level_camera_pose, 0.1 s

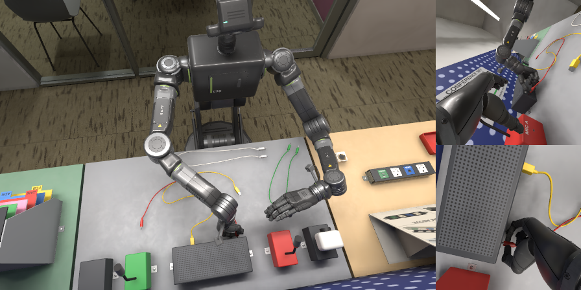R 98 998 106, 70 66 -27, -67 74 6, 1, tips 17 35 106, 23 56 108, 6 45 63, -10 43 56, -22 42 51. L 240 886 163, -46 73 -50, 83 55 4, 96, tips 15 12 123, 21 -106 124, 4 -106 125, -13 -107 122, -28 -104 102. Base. Camera 1851, 2 90 44, 100 -2 0
R525750277570566473433574506001t500500500i500500500m500500500r500500500l500500500 L560722291454573450583555504096t500500500i500500500m500500500r500500500l500500500 B500500500

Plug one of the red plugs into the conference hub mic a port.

R525749276570566473433574506000t499500500i496499500
